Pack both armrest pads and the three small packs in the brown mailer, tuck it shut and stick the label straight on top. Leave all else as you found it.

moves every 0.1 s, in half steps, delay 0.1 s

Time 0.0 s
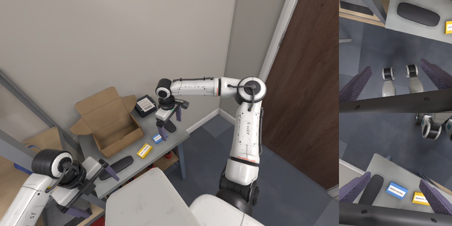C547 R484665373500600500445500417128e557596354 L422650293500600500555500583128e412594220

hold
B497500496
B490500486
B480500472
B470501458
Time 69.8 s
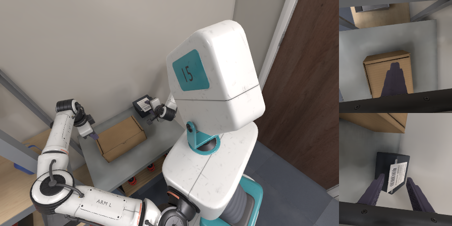C547 R447672427448547572473412538058e521596425 L386661366488598517443479580000e416600283

R499500499500500500460
R499500499500500500460
hold
R500500500500500500460
R500500500500500500478
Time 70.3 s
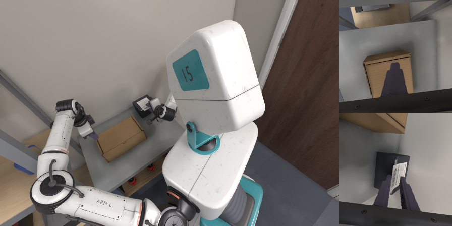C547 R446672427448547572473412538018e520596425 L386661366488598517443479580000e416600283

hold
hold
hold
hold
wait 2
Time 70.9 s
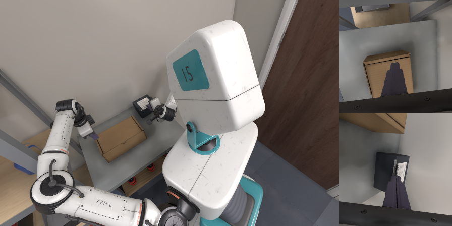C547 R446672427448547572473412538000e520596425 L386661366488598517443479580000e416600283

Re502508507
Re503522517
Re506532522
R501494499e511526521
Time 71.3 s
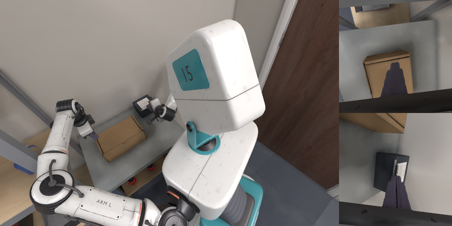C547 R446672427448547572473411538000e521598426 L386661366488598517443479580000e416600283

R503478497
R504458496
R504442496
R500434489
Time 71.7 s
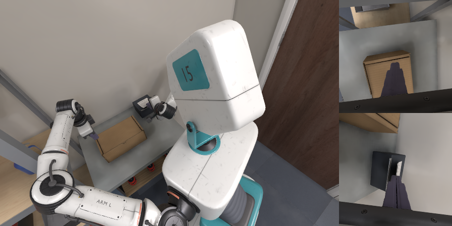C547 R447666427448547572473412538000e524599429 L386661366488598517443479580000e416600283

R489430473
R474436451
R455458425e439470443
R440478406e414478425
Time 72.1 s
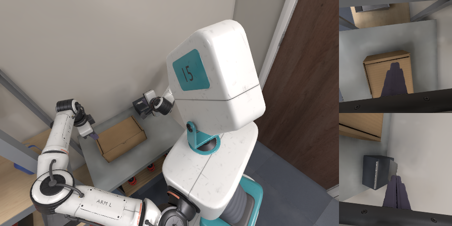C547 R443652419448547571473412538000e525592425 L386661366488598517443479580000e416600283

R434490398
R434496398
R436498399
R436500402
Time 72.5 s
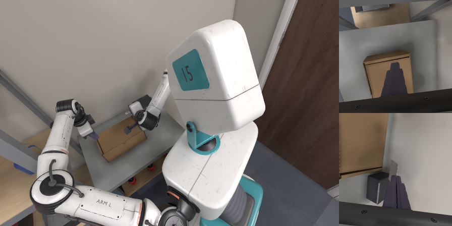C547 R429650396449547572473412538000e506590407 L386661366488598517443479580000e416600283

R433502410500500500500
R435504426
R444506445e461530448
R459506467500498503500e472534474
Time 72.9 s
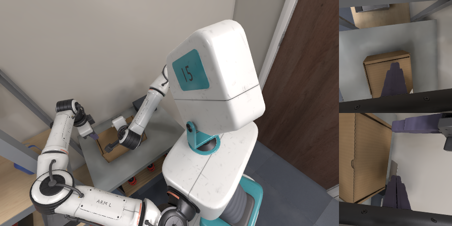C547 R415651378450548572472412539000e492594389 L386661366488598517443479580000e416600283

R478502488e487520493
Re496506502
hold
hold
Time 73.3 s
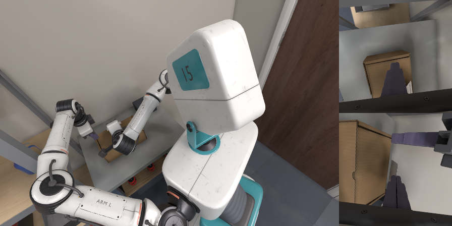C547 R411651375449547572473412539000e488599385 L386661366488598517443479580000e416600283

hold
hold
hold
hold
R501510501500498500500
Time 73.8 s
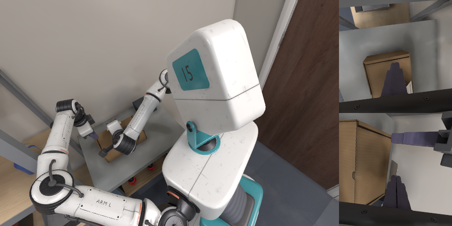C547 R411651375449547572473412538000e488599385 L386661366488598517443479580000e416600283

R503520503500496500500 L502502504
R506528497 L513506521
R508530491 L530510539
R509532487 L541514552
